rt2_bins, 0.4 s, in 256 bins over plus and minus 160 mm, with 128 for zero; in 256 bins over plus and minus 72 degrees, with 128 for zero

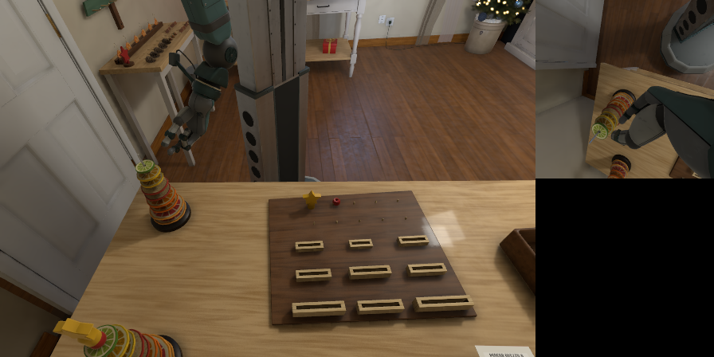R 76 -481 196, 20 -95 -23, -22 18 -96, 8, tips 16 30 125, 16 62 125, 6 44 67. Base. Camera 597 -621 564, -55 43 -71, 67 74 -7

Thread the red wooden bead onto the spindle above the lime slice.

0 156 172 116 131 161 171 209 128 126 128 128 129 128 128 127 130 128 128 128
